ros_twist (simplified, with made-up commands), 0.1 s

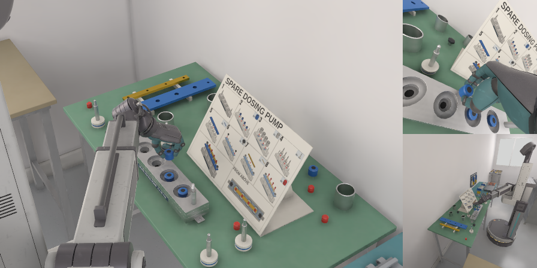R 454 521 85, 4 -1 -100, 99 -12 4, 22, tips 15 28 122, 24 65 123, 6 64 123, -8 29 64, -17 31 56. Base. Camera -100 -688 1220, 38 68 -63, 87 -49 -1

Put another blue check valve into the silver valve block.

twist: {linear: {x: -0.100, y: 0.067, z: -0.013}, angular: {x: -0.02, y: -0.02, z: 0.26}}
gripper: {position: 0.006}
thumb: {thumb_x: 0.002, thumb_y: -0.013, thumb_z: 0.002}
index: {index_x: -0.005, index_y: 0.018, index_z: 0.011}
middle: {middle_x: 0.000, middle_y: 0.000, middle_z: 0.000}
ring: {ring_x: 0.000, ring_y: 0.000, ring_z: 0.000}
little: {little_x: 0.000, little_y: 0.000, little_z: 0.000}
cmd_vel: {linear: {x: 0.000, y: 0.000}, angular: {z: 0.00}}
